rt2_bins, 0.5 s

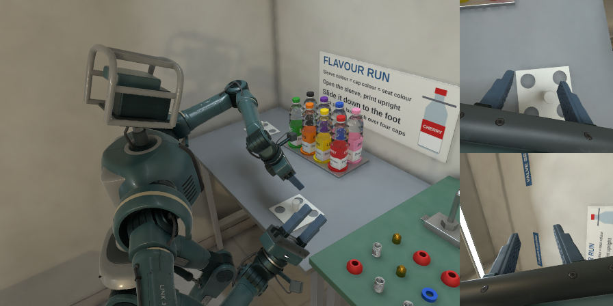R 411 -275 255, 75 17 63, 62 14 -77, 50. L 463 45 111, 54 6 -84, 6 -100 -3, 66. Base. Camera 224 -805 788, 4 85 -53, 98 -12 -13

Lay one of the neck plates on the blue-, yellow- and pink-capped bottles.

0 128 128 128 128 128 128 139 111 95 117 126 121 138 103 128 128 128
